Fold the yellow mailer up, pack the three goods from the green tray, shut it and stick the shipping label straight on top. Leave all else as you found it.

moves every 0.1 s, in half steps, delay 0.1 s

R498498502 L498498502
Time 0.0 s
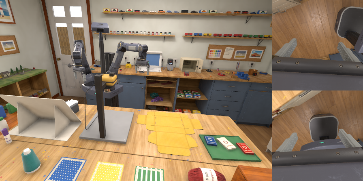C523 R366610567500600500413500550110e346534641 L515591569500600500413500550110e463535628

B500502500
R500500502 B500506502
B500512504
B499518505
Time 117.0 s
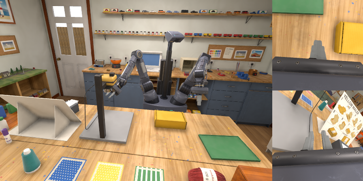C523 R439620501454524414434427515020e504551590 L617619470495587451401500510000e656551566

R395504533504508528500
R397506533504504528500
R394508537506500529500
R398508538508494529500
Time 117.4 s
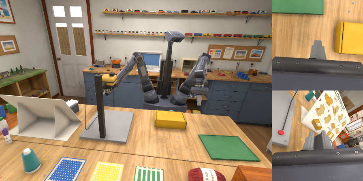C523 R416621508446516417451414515020e500557564 L617619470495587451401500510000e656550566

R400510540510490529500
R398512542514486529500
R400514542516482529500e412586469
R404516540520476530500e407594484
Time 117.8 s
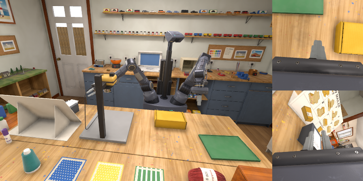C523 R394624516451513414470405503020e482573554 L617619470495587451401500510000e656551566

R408520538526470530500
R417520537528468528500
R450514526518480520500
hold
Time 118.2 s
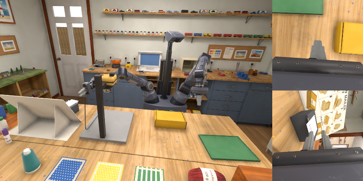C523 R375629524468521408491402481020e465592557 L616619470495587451401500510000e656550566

hold
hold
hold
hold
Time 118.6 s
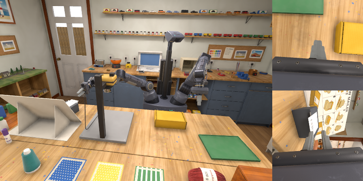C523 R375629524468521408493402480020e465592557 L617619470495587451401500510000e656550566

hold
R502494502
hold
hold
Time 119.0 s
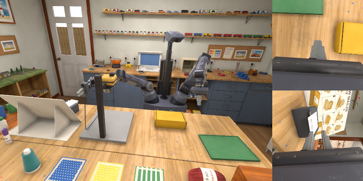C523 R375629524468521408493402480020e465592557 L616619470495587451401500510000e656550566

hold
R497516492
R490536481500498500500
R486542473
R487532467500500500496
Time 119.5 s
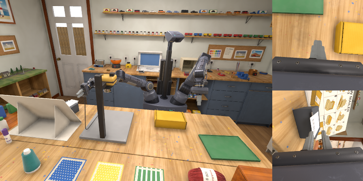C523 R373634521469521407493402480020e463597556 L617619470495587451401500510000e656550566

R487516459
R488504457498500500480
R492498471
hold
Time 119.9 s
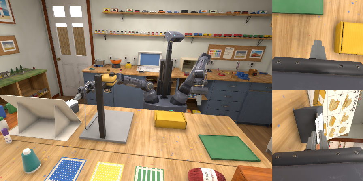C523 R370637513469520407493402481001e462600555 L617619470495587451401500510000e656550566

hold
hold
Re502496504
Re501486514
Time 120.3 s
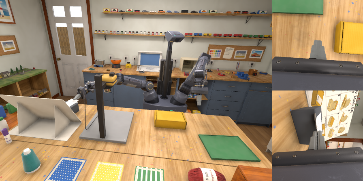C523 R370636513469519407494402482000e461600556 L617619470495587451401500510000e656551566

Re498482520
Re498482522
R500502496e498482522
R502482500e505478514
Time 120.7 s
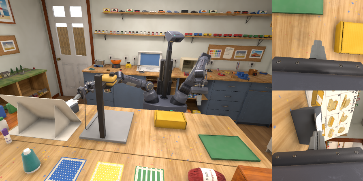C523 R370636513469519407494402482000e461596561 L617619470495587450401500510000e656550566

R504458504
R505440508
R513442513500502498500
R547462494489512483500
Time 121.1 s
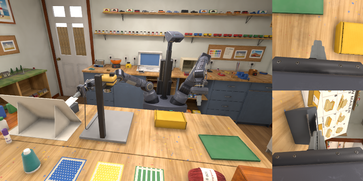C523 R370628514469520407493402481000e463590562 L617619470495587451400500510000e656551566

R583482471479520468500
R604494461477520464500
R606498463481518466500
R603500465484514471500
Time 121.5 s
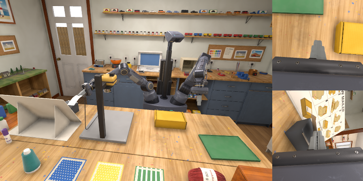C523 R387625508460515409471404496000e479572561 L617619470495587451400500510000e656551566

R607500463486510473500
R605498465490506475500
R605498467492504475500
R605498467494502477500
